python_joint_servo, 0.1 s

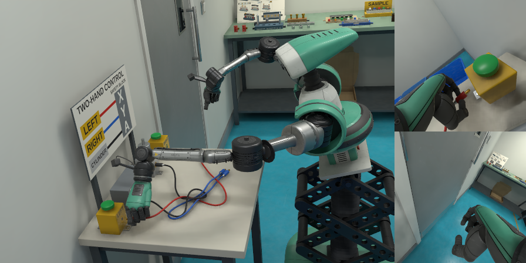R joints 136 38 -112 101 -102 102 -40, 587 -209 97, 25 5 -97, 18 -98 0, 14, tips 17 27 107, 17 68 108, 7 43 74, -10 40 66, -21 39 60. L joints 113 50 -99 50 59 -88 91, 647 558 30, 4 -2 -100, -1 -100 2, 2, tips 21 -35 106, 19 -57 106, 7 -45 63, -10 -42 56, -22 -42 51. Torso joints 141. Base. Camera 84 1609 892, 26 -86 -43, -96 -24 -12
right.servo_j([2.367, 0.662, -1.962, 1.768, -1.783, 1.776, -0.691])
right.gripper.move(0.014)
right.move_thumb(0.017, 0.027, 0.107)
right.move_index(0.017, 0.068, 0.108)
right.move_middle(0.007, 0.043, 0.074)
right.move_ring(-0.010, 0.040, 0.066)
right.move_little(-0.021, 0.039, 0.060)
left.servo_j([1.966, 0.873, -1.721, 0.874, 1.037, -1.541, 1.581])
left.gripper.move(0.002)
left.move_thumb(0.021, -0.035, 0.106)
left.move_index(0.019, -0.057, 0.106)
left.move_middle(0.007, -0.045, 0.063)
left.move_ring(-0.010, -0.042, 0.056)
left.move_little(-0.022, -0.042, 0.051)
torso.move(0.141)
base.move(0.000, 0.000, 0.000)

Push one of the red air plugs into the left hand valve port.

right.move_index(0.017, 0.067, 0.108)
right.move_middle(0.007, 0.043, 0.075)
right.move_ring(-0.010, 0.040, 0.065)
right.move_little(-0.022, 0.039, 0.059)
left.servo_j([1.955, 0.861, -1.719, 0.854, 1.034, -1.524, 1.581])
left.gripper.move(0.000)
left.move_thumb(0.022, -0.059, 0.092)
left.move_index(0.025, -0.033, 0.086)
left.move_ring(-0.010, -0.042, 0.057)
left.move_little(-0.021, -0.041, 0.052)
